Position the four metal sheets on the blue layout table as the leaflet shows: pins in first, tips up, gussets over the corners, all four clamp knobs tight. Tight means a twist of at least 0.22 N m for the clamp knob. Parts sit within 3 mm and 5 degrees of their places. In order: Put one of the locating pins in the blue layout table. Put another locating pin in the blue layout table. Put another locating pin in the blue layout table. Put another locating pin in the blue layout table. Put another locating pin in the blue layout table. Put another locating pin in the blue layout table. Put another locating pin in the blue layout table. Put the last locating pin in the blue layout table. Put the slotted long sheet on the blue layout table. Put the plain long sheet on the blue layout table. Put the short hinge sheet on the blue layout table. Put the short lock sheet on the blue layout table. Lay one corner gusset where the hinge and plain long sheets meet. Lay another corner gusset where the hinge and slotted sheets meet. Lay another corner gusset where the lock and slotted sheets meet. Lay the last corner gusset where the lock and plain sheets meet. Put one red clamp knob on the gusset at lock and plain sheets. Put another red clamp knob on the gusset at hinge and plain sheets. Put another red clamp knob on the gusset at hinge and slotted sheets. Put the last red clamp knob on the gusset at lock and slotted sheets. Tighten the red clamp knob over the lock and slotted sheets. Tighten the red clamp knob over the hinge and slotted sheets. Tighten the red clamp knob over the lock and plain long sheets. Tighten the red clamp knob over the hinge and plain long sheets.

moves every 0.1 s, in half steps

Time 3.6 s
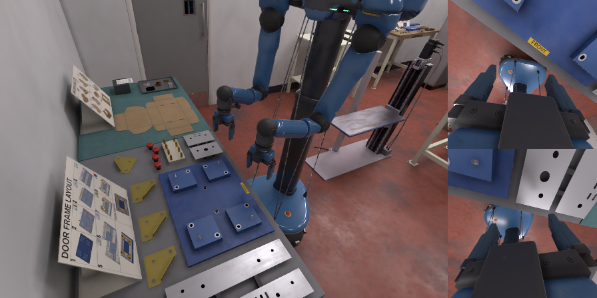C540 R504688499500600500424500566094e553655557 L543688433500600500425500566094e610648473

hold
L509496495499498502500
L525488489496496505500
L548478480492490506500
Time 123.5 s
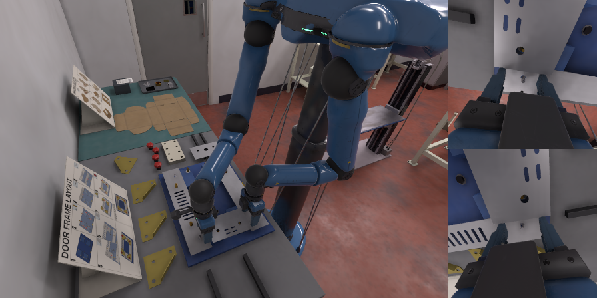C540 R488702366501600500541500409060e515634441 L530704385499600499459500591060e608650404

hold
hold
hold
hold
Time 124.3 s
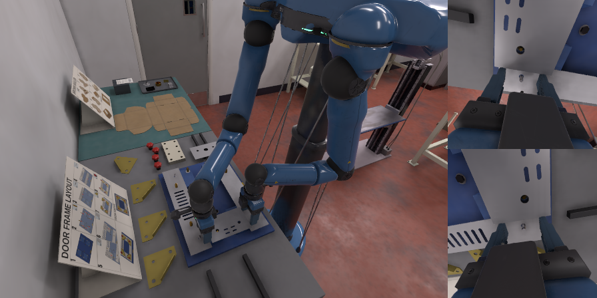C540 R487703367502600500541499409060e515634441 L530703386499600499459501591060e608650404

R515516507 L484504494
R516516506 L484506494
R516514506 L484506494
R516514508 L484506494
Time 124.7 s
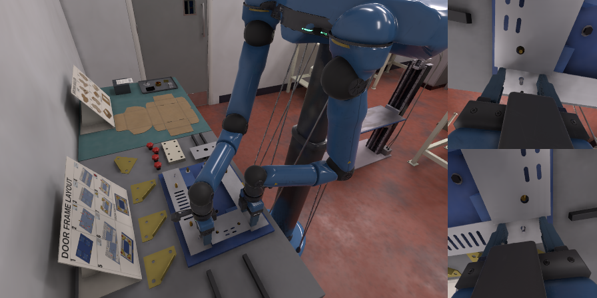C540 R487706367501600500541499409060e514634441 L530705386500600499459500591060e608650404

R516514508 L484506497
R515514507 L483506496
R515514507 L484506494
R515514507 L484506494
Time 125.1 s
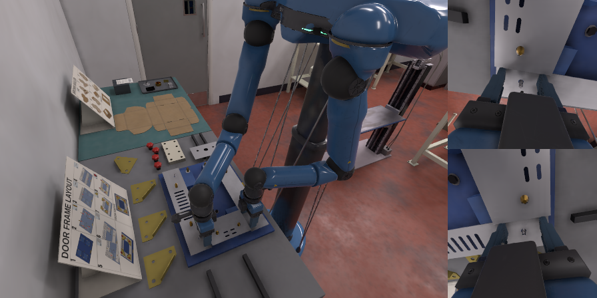C540 R487708367502600500541499409060e514633440 L530708386500600499459500591060e608650404

R515512507 L484502494
hold
hold
R512504505 L487494497
R507504504 L491494498
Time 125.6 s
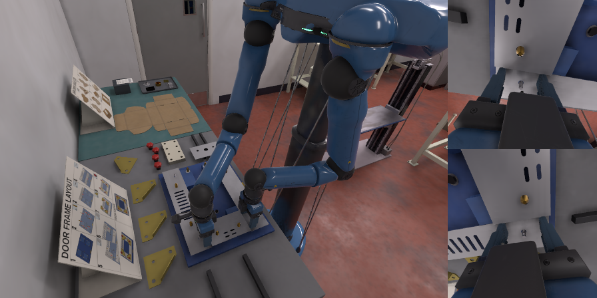C540 R487709367502600500541499409060e514633440 L530708386499600499459500591060e608650404

R504504501 L496496499
R500504500 L500496500499500504500
R497502497 L503498503
R494500498 L505496504
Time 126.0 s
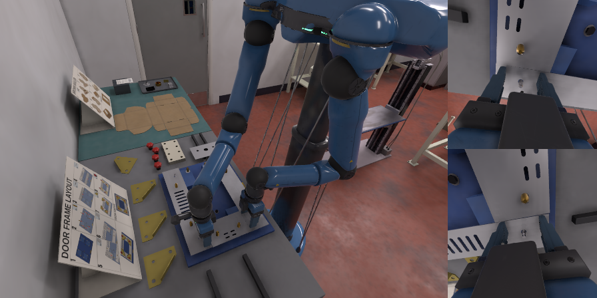C540 R487709367503600501541500409060e513631438 L530708386497600499459500591060e610650404

R496486499 L502478501
R497468503500502500500 L500460500
R500456518500512500500 L500452500
R502456541500528500500 L502454501
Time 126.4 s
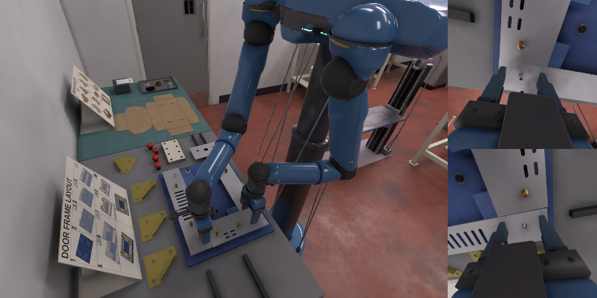C540 R486703368503600501538500407060e514634441 L530700386496600499459500591060e610649404

R504468573500550500500 L502472501
R504482602501570498500
R505492616501580498500
R504496620501584498500
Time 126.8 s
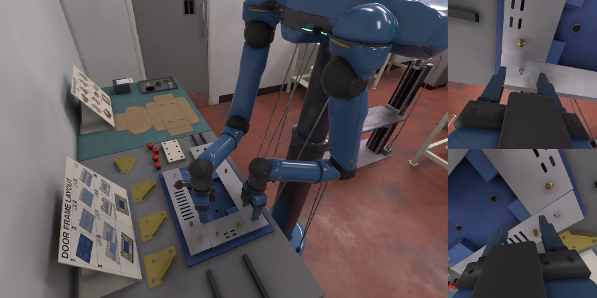C540 R487698388504600499490499400060e519647461 L531697386496600499459500591060e610650404

R504500623501586498500
R504500620503586500500
R504500620503586500500
R505500622503586500500
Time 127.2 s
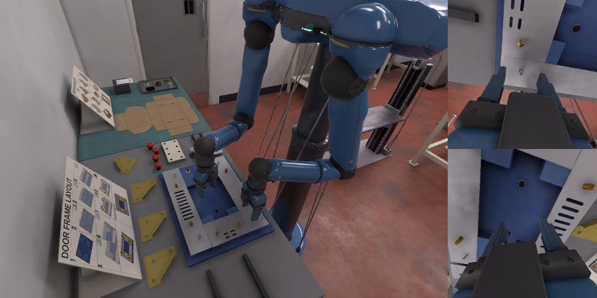C540 R488697415503600497432499427060e528654483 L531697386496600499459500591060e610650404

R504500623501584498500
R504498620501584498500
R503498612503578500500
R502500598503570500500
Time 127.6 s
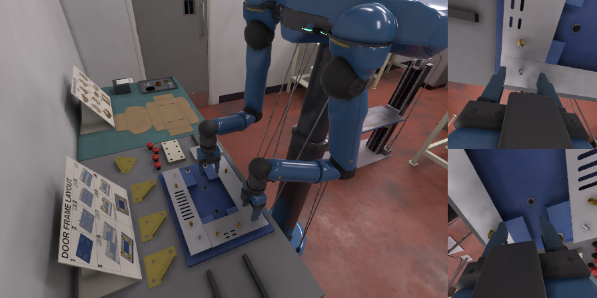C540 R489697441501600496402500481060e540655501 L531697387496600499459500591060e610650404

R501500574503552500500
R502500548502534501500
R501500524502518501500
hold
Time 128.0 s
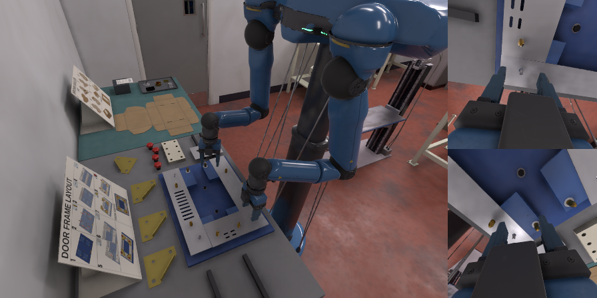C540 R489697452500600496400500510060e548654507 L531697386496600499459500591060e610650404

hold
hold
hold
hold
R500500503
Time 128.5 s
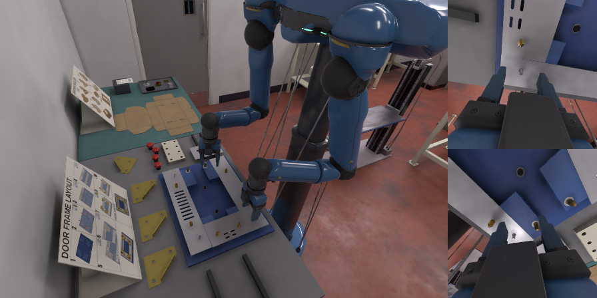C540 R489697452500600496400500510060e547654507 L531697386496600499459500591060e610650404

hold
hold
hold
B500499496
B500500484
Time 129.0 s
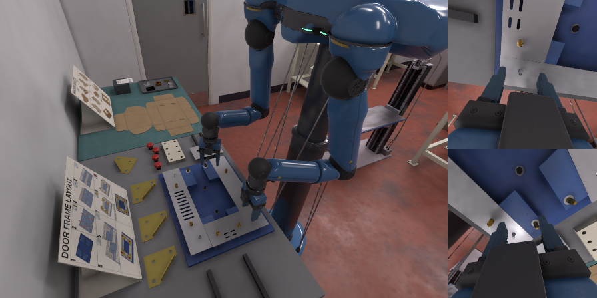C540 R489697453500600497401500511060e548654507 L530697387496600499460500592060e610650404

B500501467
B500502452
B500502442
B500502437
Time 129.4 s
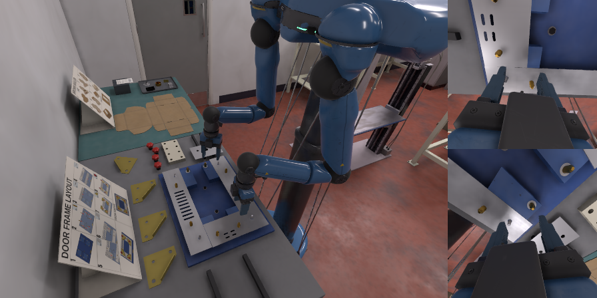C540 R490697466499600497403500526060e555654510 L520697394496600499474500597060e603650399

B500502436
B500502440
B500501450
B500501464
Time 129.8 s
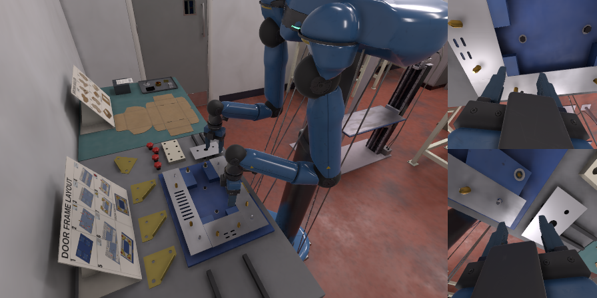C540 R493697480499600497409500542060e566654512 L511697404496600500491500600060e592650394

B500501480
hold
hold
hold
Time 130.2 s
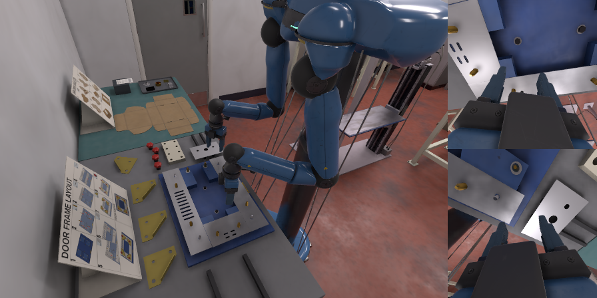C540 R494697481498600497410500544060e568654512 L510697405496600500493500600060e590650394

R500500500
hold
hold
R507500514500510500500 L493500512500512500500
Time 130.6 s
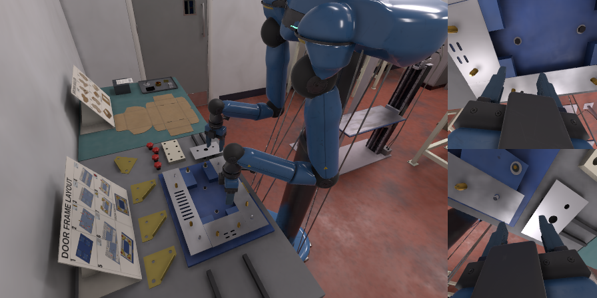C540 R494697482498600497411500545060e568654512 L510697405496600500494500600060e590650394

R511502530500524500500 L483500527500526500500
R519504552500540500500 L472500547500544500500
R528506570500552500500 L462500565500562500500
R532510581500560500500 L453500578500574500500
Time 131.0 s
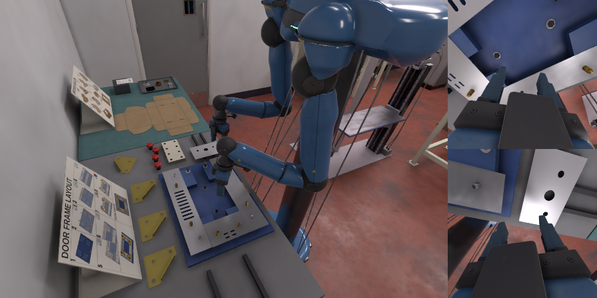C540 R499698495497600497430500572060e577652511 L503697417496600501533500594060e581652391

R532518581500562500500 L448500584500580500500
R524528565502550501500 L447502586501582498500
R517538545503534500500 L447502586501584498500
R509540523501516498500 L447500586500584500500
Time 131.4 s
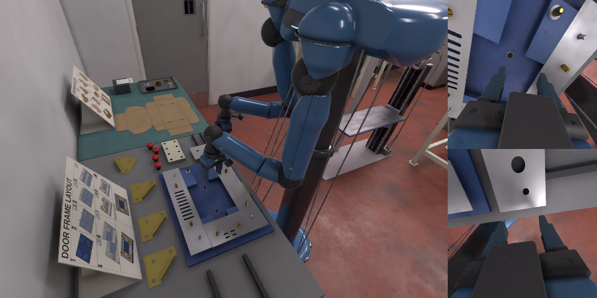C540 R504705507497600498458500591060e585649504 L491698436498600502583500555060e563655397

R504534508500506500500 L447500586502584501500
R500520503 L447500586503584500500
L447500586500584500500
L448500584500582500500
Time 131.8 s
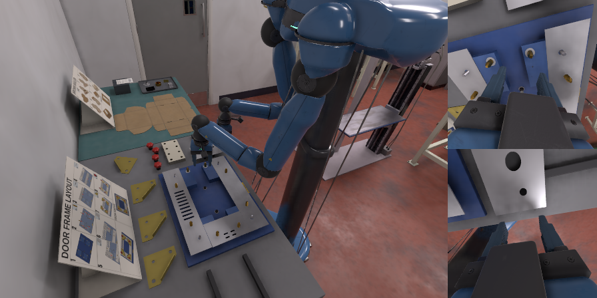C540 R504708508497600498459500591060e586649503 L479698456501600503600500493060e545653408

L448500584502582501500
L448500584502584501500
L448500584502584501500
L448502581502580501500
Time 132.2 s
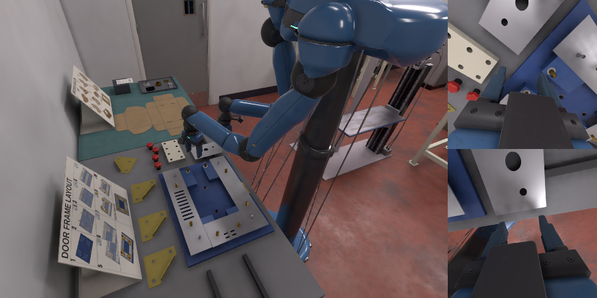C540 R504708508497600498459500591060e586649503 L467699474502600502576500435060e530647422

L452508577500574500500
L462522562500560500500
L473536542502544501500
L485540521502524501500
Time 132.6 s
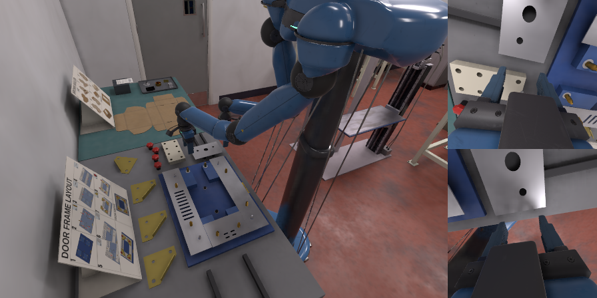C540 R504708508497600498459500591060e586649503 L459704487504600501543499410060e518637434

L495536506502508501500
L500522500502502501500
hold
hold
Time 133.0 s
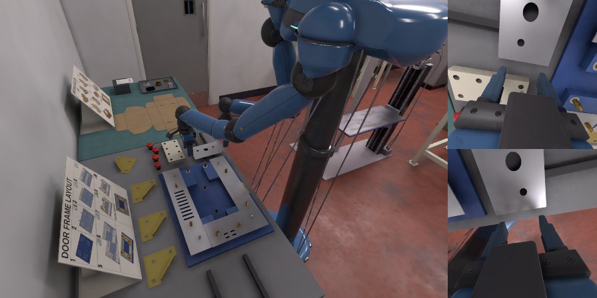C540 R504708508497600498459500591060e586649503 L459708487503600501541500409060e517635435

hold
hold
hold
R500500497 L498500499
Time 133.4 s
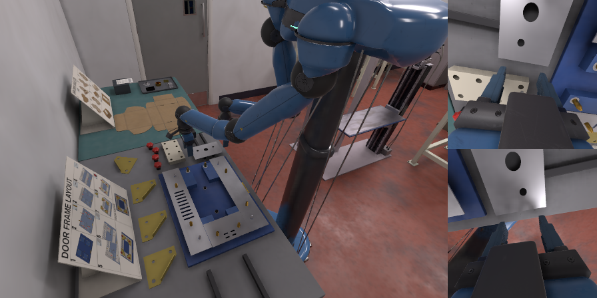C540 R504708508497600498459500591060e586649503 L459708487503600501541500409060e517635435

hold
L498500499
hold
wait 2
R500510500 L503512500
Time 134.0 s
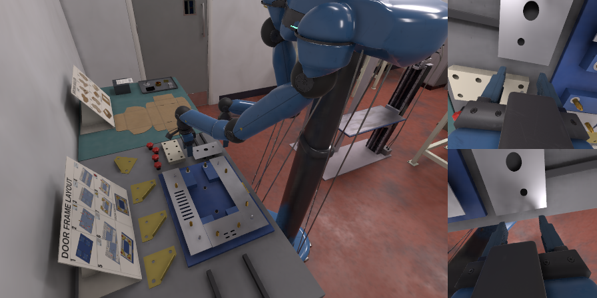C540 R504709507497600498459500591060e586649504 L459708487503600501541500409060e516635435

R500524500 L504524501
R498528499501500498500 L503528503
R498526499 L503526503
R496514499 L506516505
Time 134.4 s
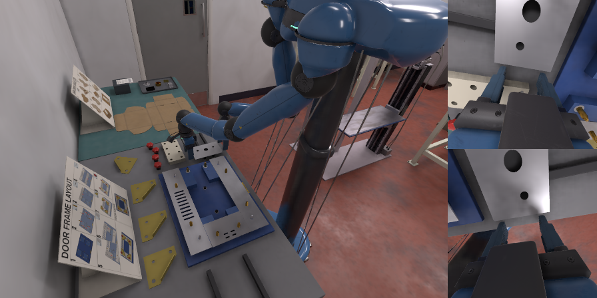C540 R504714507497600499459500591060e585649504 L459714487503600501541500409060e516634436

R491504498 L509504505
R491500495 L510498503
R489498494 L510498503
R487498494500500503500 L513500506501500498500
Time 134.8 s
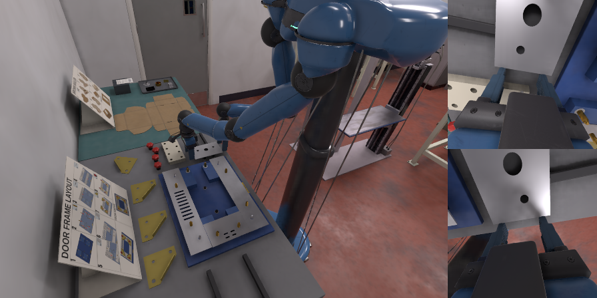C540 R503715507499600499459500591060e583650505 L460715488502600501541500409060e517635436

R485496496 L515500504
R484480494 L515486504
R485460493 L515466504
R483442486 L513450497
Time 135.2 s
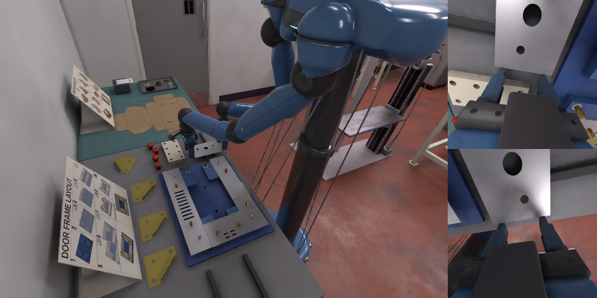C540 R503711507499600500459500591060e583650505 L460711488501600501541500409060e518636435

R482436475 L512444486
R477444450 L508452460
R472460422 L503468434
R468478403 L498486415
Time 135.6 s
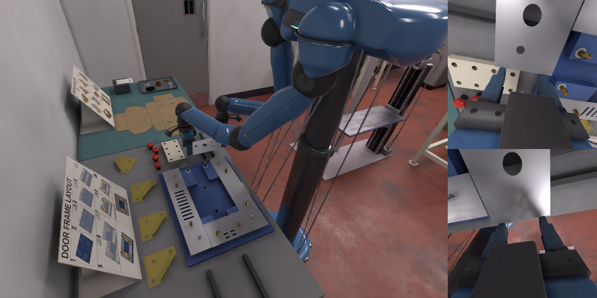C540 R501701497500600501459499591060e580651510 L459700478500600501541501409060e521641428

R465488392 L496498405
R466494388 L495504400
R466494391 L497504404
R470496405 L499506416
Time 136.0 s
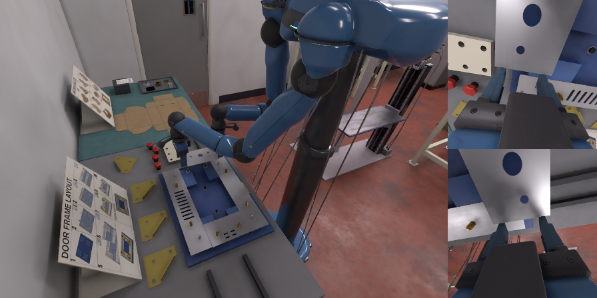C540 R497700475500600501459499591060e566654514 L454699456501600501541501409060e524646417

R474500421 L503510434
R478506445 L507516457
R480510465 L509518476
R484504479 L512514492
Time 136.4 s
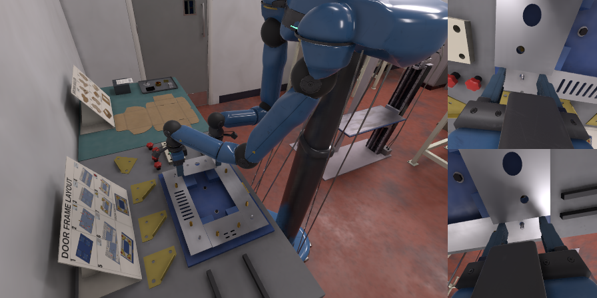C540 R495703464500600501459499591060e559655511 L452702445501600501541501409060e526647413

hold
R486494491
hold
L516504506
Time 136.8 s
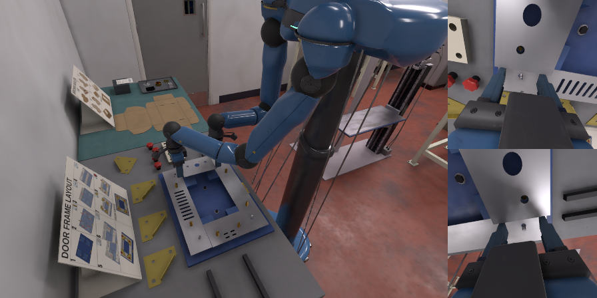C540 R495703464500600500459499591060e559655511 L452702444501600501541501409060e526647413

R485494493 L516508506
L513510506
R485496493 L513512506
R485500493 L516514506
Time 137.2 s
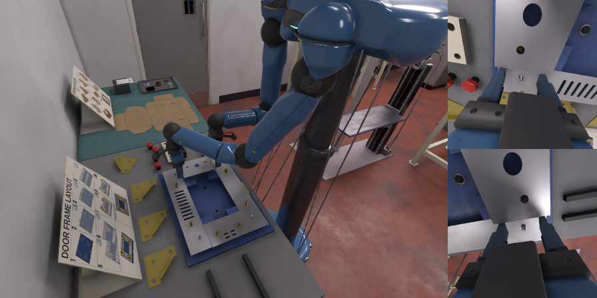C540 R495704464500600500459499591060e559655511 L452704445501600501541501409060e525647413

R485504493 L516514506
R486506491 L516512506
R486504491 L516512506
R486504491 L515514504
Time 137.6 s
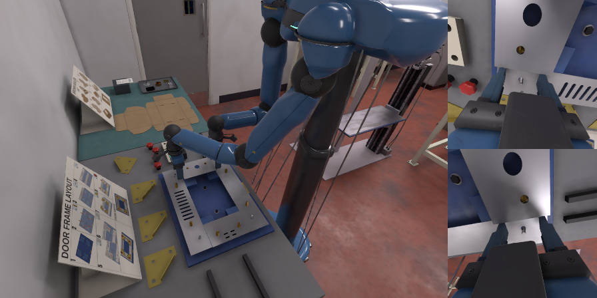C540 R495706464500600500459499591060e559655511 L452706445501600501541501409060e525647413

R485504493 L515514504
R485504493 L516512506
R486504491 L516512506
R486502491 L515514504
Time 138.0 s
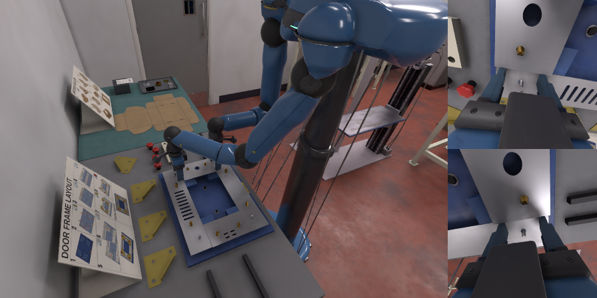C540 R495708464500600500459499591060e559655511 L452708445501600501541501409060e525647413

R486498491
hold
hold
R489494494 L512504502
R493494496 L507504501
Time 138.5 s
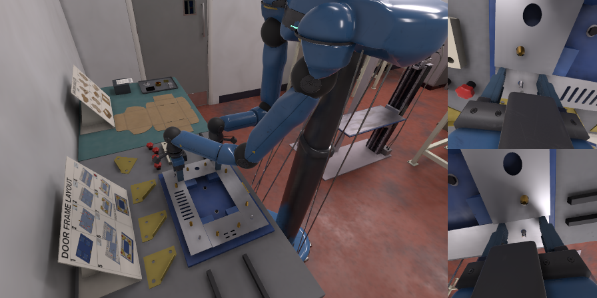C540 R495709464499600500459500591060e560655511 L452709445501600501541500409060e525647413

R497494497 L503504500
R501496498 L500502497
R504496501 L497502497
R506496502 L494500495
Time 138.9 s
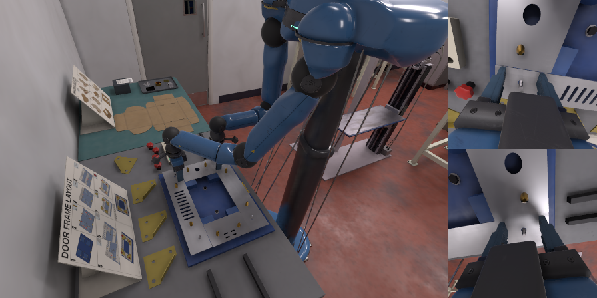C540 R495708464497600499459500591060e561654512 L452709444503600501541500409060e524647413

R503482503 L495484496
R499464507 L498466496500496500470
R494446526499508504500 L500458484500482500500
R486436551497516510500 L502458470500466500500
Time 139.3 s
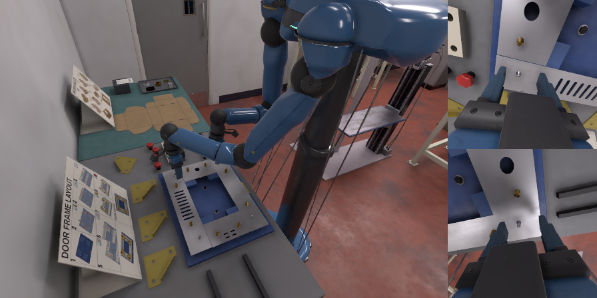C540 R494699468494600498463500593060e562654513 L451702442503600502550500413059e524647412

R477434577496522515500 L504470451500446500500
R472438596494528516500 L506486437500430500500
R468442604496532517500 L505496426498420499500
R466442607499534520500 L503500422498416499500
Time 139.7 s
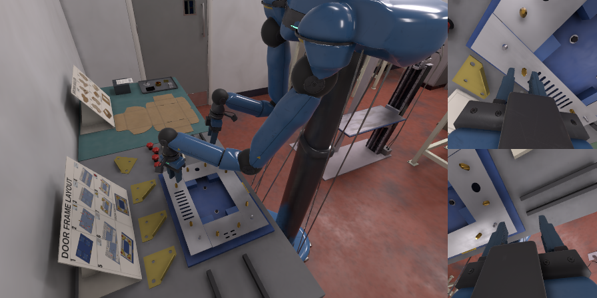C540 R488685489481598496484501599060e571653512 L452698427502600503588500453030e528649407

R466442610501534521500 L503502422498414499500
R466442612501534521500 L504500423498414499500
R466444612502534520500 L504500423497414500500
R468442611503532521500 L506500421497414500500
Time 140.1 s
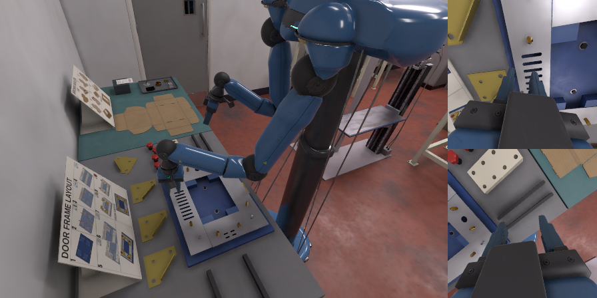C540 R481672514466594502509501600060e572653504 L453699410500600503598500518030e532651401

R468440614506532521500 L504500420498414499500
R468442614507534519500 L503500422498414499500
R466442612507534519500 L504500423498414499500
R468442614507532519500 L504500423498414499500
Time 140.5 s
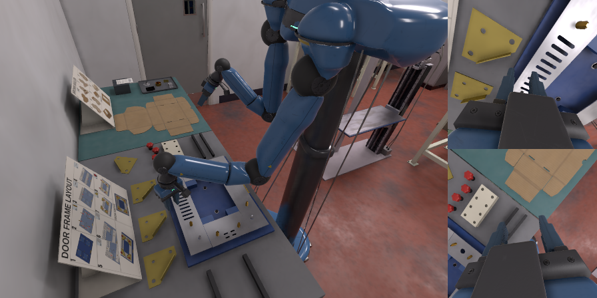C540 R474659538454588516533500594060e561655502 L454699392499600502566499575030e534651397

R471444606509530518500 L506500421497412500500
R476450595508528515500 L506500421497412500500
R481464573507522511500 L506500421498414499500
R487476547505514507500 L503498422498414499500
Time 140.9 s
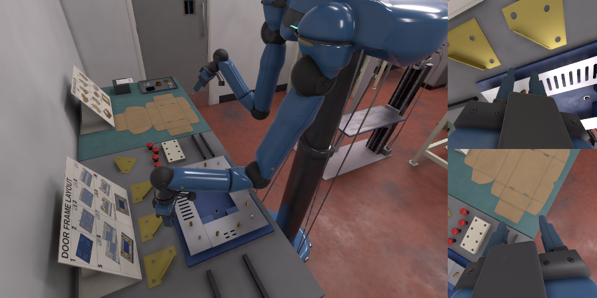C540 R469650557450582529550500587060e549655508 L455699374499600500504500600030e533651393

R494486523503508505500 L504500423500414500500
L506500421500414500500
L506498421500414497500
L504500423500414497500
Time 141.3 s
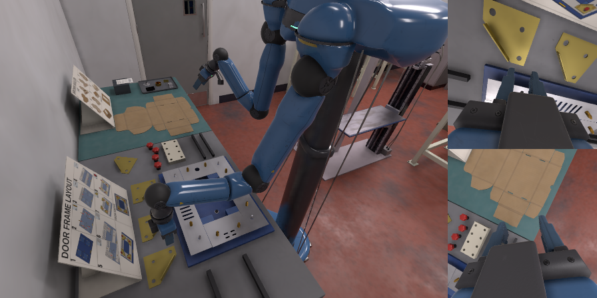C540 R469648558449581531552500586060e548655509 L456699357500600500441500581030e531650387

L505504426500418500500
L504510433500424500500
L502526447500440500500
L502542463498460499500
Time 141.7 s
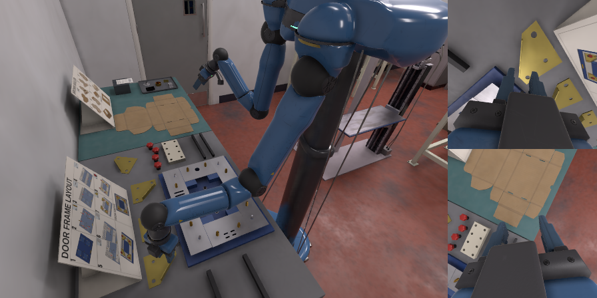C540 R468649558449581531552500586060e548655509 L457703343500600501409500541030e528648381

L503544481497478500500
L502538494
L503522500
L500506500
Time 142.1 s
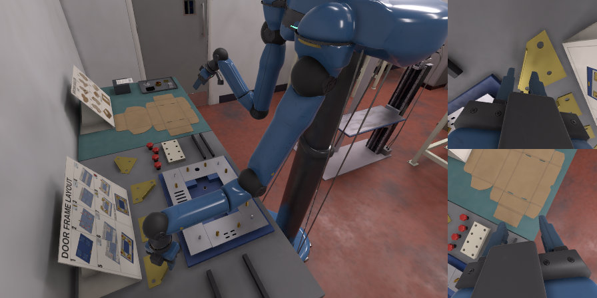C540 R468649558449581531552500586060e548655509 L458710342500600500406500535030e527647380

hold
hold
L500514500
L502528501
L502530501
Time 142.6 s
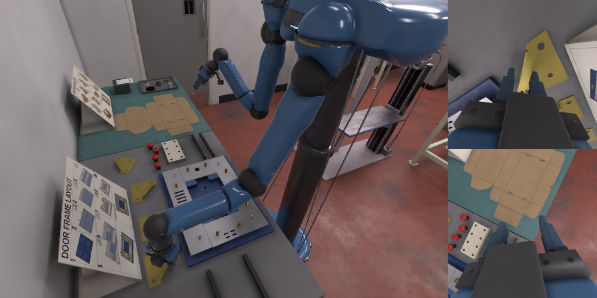C540 R468649558449581531552500586060e548655509 L458713342500600500406500535030e527647380

L500528500502500501500
L500516500
hold
L500500500
L500500500500500500470
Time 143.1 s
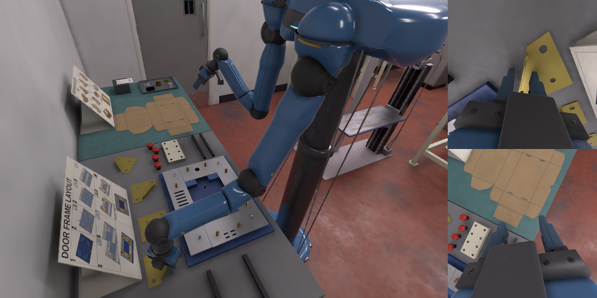C540 R468649558449581531552500586060e548655509 L458717342500600501406500535030e527647380

hold
hold
hold
hold
hold
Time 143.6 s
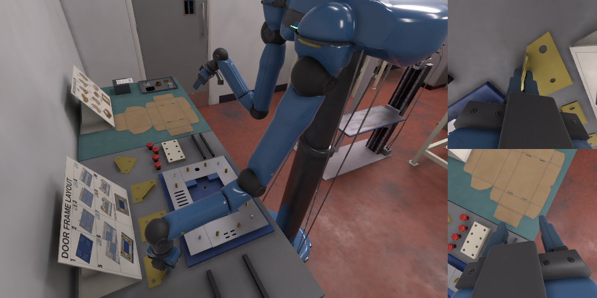C540 R468649558449581531552500586060e548655509 L457717342500600501406500535003e527647380

hold
hold
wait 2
L500480500
L502456501500502500500
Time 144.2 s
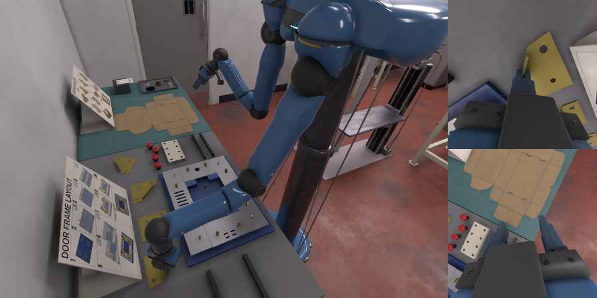C540 R468649558449581531552500586060e548655509 L458716342500600500406500535003e527647380

L506432505500508500500
L514418512500518500500
L526432522500538500500
L540456533500556500500
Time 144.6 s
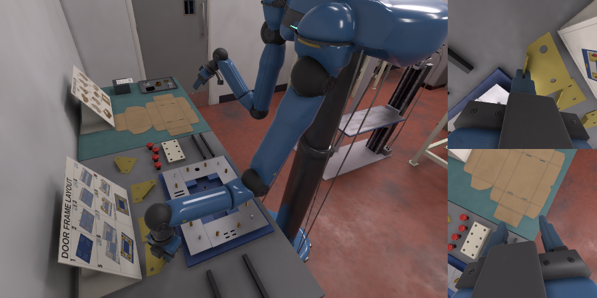C540 R468649558450581531552500586060e548655509 L461701344500600500414500550003e531649382

L552480543500572500500
L558494549500586500500
L561500551500592500500
L564498551501592498500
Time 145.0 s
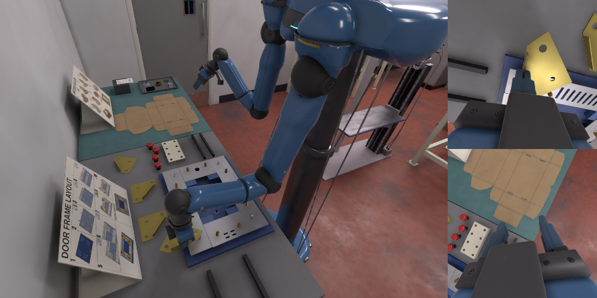C540 R468649558450581531552500586060e548655509 L473698355500600500460500592003e544653390

L564498551501590498500
L563500552500590500500
L561500551500590500500
L561498551500590500500
